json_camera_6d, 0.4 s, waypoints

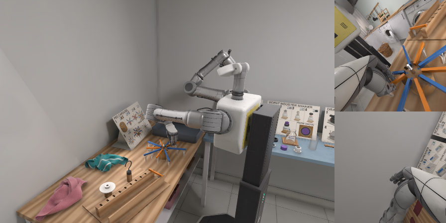R 421 -426 1764, -57 -37 73, 73 19 66, 104, tips 9 -10 133, 25 112 135, 7 113 135, -11 113 131. L 36 243 1598, 7 95 31, -51 -24 83, 4, tips 17 -40 134, 26 -60 135, 7 -60 135, -11 -47 60. Base. Camera 893, 0 -93 -36
{"right": {"position": [0.421, -0.426, 1.764], "rotation": [0.384, -0.910, -0.157, 0.725, 0.192, 0.661], "gripper": 0.104, "thumb": [0.009, -0.010, 0.133], "index": [0.025, 0.112, 0.135], "middle": [0.007, 0.113, 0.135], "ring": [-0.011, 0.113, 0.131]}, "left": {"position": [0.036, 0.243, 1.598], "rotation": [-0.860, 0.211, -0.465, -0.506, -0.235, 0.830], "gripper": 0.004, "thumb": [0.017, -0.040, 0.134], "index": [0.026, -0.060, 0.135], "middle": [0.007, -0.060, 0.135], "ring": [-0.011, -0.047, 0.060]}, "base": [0.000, 0.000, 0.000]}

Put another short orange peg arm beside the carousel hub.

{"right": {"position": [0.421, -0.426, 1.764], "rotation": [0.383, -0.910, -0.158, 0.726, 0.190, 0.661], "gripper": 0.104, "thumb": [0.009, -0.010, 0.133], "index": [0.025, 0.112, 0.135], "middle": [0.007, 0.113, 0.135], "ring": [-0.011, 0.113, 0.131]}, "left": {"position": [0.036, 0.248, 1.600], "rotation": [-0.860, 0.206, -0.467, -0.506, -0.227, 0.832], "gripper": 0.000, "thumb": [0.016, -0.051, 0.131], "index": [0.024, -0.055, 0.133], "middle": [0.006, -0.054, 0.133], "ring": [-0.011, -0.046, 0.060]}, "base": [0.000, 0.000, 0.000]}
